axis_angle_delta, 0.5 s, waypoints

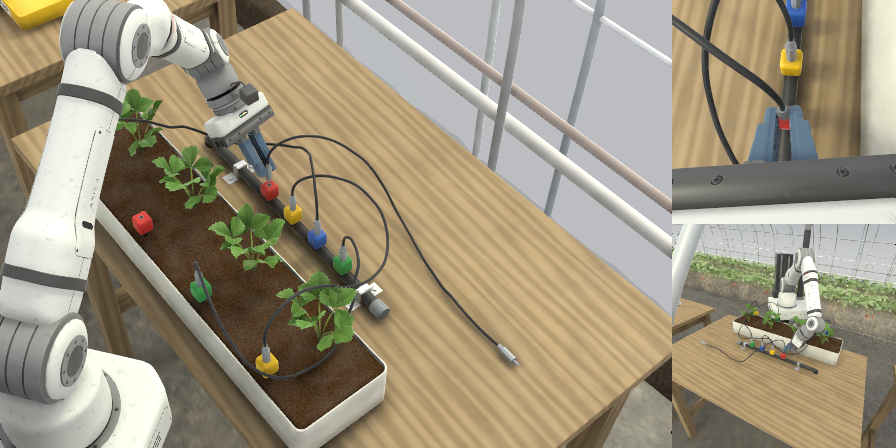R 605 -127 88, -28 -52 -81, -88 47 0, 10. Base. Camera -438 -504 1252, 62 15 -77, 24 -97 1

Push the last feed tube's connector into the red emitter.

position: -0.1 0.0 -1.8; rotation: 0.90 -0.44 0.00 0.7; gripper: 0.0
base: 0.0 0.0 0.0
